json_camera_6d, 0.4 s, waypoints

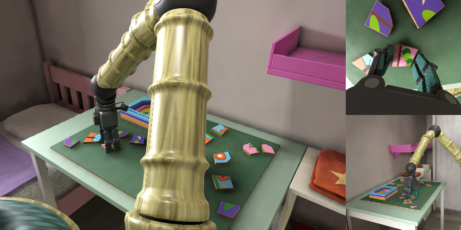R -233 104 1013, -2 88 48, 43 44 -79, 59. Camera 619, 2 -87 -49
{"arm": {"position": [-0.233, 0.104, 1.013], "rotation": [0.901, -0.190, 0.391, 0.434, 0.440, -0.786], "gripper": 0.059}}

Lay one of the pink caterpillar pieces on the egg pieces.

{"arm": {"position": [-0.233, 0.104, 1.013], "rotation": [0.896, -0.195, 0.398, 0.443, 0.440, -0.782], "gripper": 0.047}}
